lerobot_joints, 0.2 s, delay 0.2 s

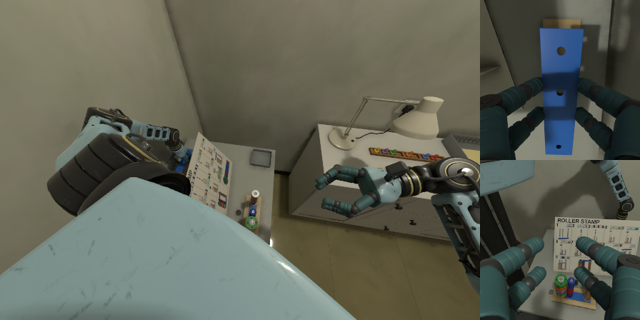R joints 47 37 -50 100 -53 89 -165, 336 -25 474, -62 71 -34, 75 66 0, 32, tips 19 -24 131, 19 24 131, -19 24 131, -19 -24 131. L joints 13 71 -64 58 101 -38 -89, 270 590 71, 0 0 -100, -43 91 0, 29, tips 19 23 129, 19 -22 130, -19 -23 130, -19 22 130. Torso joints 910. Base. Head 39 58. Camera 106 46 836, 41 34 -85, 63 -77 0
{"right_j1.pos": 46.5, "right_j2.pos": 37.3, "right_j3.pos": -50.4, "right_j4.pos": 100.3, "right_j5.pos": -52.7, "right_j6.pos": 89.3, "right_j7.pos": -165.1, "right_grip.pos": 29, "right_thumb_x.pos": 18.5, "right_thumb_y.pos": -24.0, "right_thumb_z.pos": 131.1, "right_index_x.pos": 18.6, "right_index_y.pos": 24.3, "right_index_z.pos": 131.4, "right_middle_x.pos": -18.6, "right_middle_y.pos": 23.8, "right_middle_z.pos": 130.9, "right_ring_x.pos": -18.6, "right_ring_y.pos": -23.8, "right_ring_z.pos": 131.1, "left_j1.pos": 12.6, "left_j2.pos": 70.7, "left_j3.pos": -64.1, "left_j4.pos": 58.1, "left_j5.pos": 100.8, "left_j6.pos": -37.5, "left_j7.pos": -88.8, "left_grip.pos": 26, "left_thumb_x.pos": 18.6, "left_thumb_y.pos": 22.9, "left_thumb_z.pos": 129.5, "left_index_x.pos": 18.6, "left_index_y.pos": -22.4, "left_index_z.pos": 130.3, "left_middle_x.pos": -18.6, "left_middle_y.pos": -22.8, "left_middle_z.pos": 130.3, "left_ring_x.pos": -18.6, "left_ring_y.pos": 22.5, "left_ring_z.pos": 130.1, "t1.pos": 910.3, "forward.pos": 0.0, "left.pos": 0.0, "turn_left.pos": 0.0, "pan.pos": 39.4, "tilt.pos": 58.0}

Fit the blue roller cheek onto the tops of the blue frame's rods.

{"right_j1.pos": 46.5, "right_j2.pos": 37.4, "right_j3.pos": -50.4, "right_j4.pos": 100.5, "right_j5.pos": -52.6, "right_j6.pos": 89.3, "right_j7.pos": -165.1, "right_grip.pos": 29, "right_thumb_x.pos": 18.5, "right_thumb_y.pos": -24.5, "right_thumb_z.pos": 131.0, "right_index_x.pos": 18.6, "right_index_y.pos": 24.4, "right_index_z.pos": 131.4, "right_middle_x.pos": -18.6, "right_middle_y.pos": 23.7, "right_middle_z.pos": 131.1, "right_ring_x.pos": -18.6, "right_ring_y.pos": -23.6, "right_ring_z.pos": 130.5, "left_j1.pos": 30.4, "left_j2.pos": 64.7, "left_j3.pos": -60.3, "left_j4.pos": 44.7, "left_j5.pos": 93.1, "left_j6.pos": -55.8, "left_j7.pos": -91.8, "left_grip.pos": 13, "left_thumb_x.pos": 18.6, "left_thumb_y.pos": -1.7, "left_thumb_z.pos": 118.9, "left_index_x.pos": 18.6, "left_index_y.pos": 17.2, "left_index_z.pos": 106.9, "left_middle_x.pos": -18.6, "left_middle_y.pos": 16.7, "left_middle_z.pos": 107.0, "left_ring_x.pos": -18.6, "left_ring_y.pos": -16.7, "left_ring_z.pos": 107.0, "t1.pos": 910.3, "forward.pos": 0.1, "left.pos": -0.1, "turn_left.pos": 0.0, "pan.pos": 39.3, "tilt.pos": 58.0}
